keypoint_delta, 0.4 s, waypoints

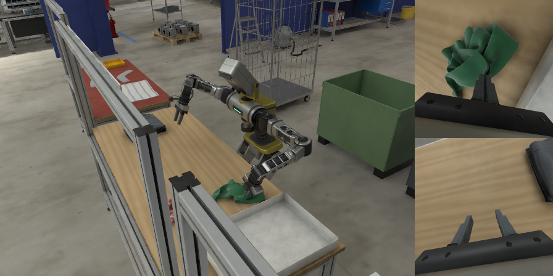R -252 967 1861, -37 91 -19, -45 0 89, 50. L 142 1109 1294, -21 90 39, 42 44 -80, 3. Base. Camera 1977, -3 51 86, 100 6 0

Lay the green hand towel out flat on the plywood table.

R500500500 L481342562486508437492520434 B500500500
